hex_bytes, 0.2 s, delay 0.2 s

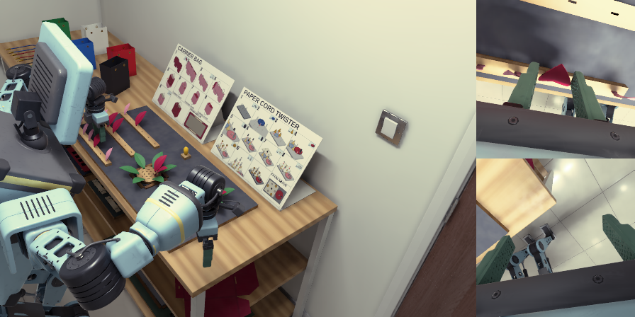R -19 854 739, 0 100 0, 25 0 -97, 110. L -460 991 1380, 0 100 0, 63 0 -78, 41. Base. Camera 1062, 5 61 79, 100 -9 0

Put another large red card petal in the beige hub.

800800800800800800000800800800800800800A78800800800
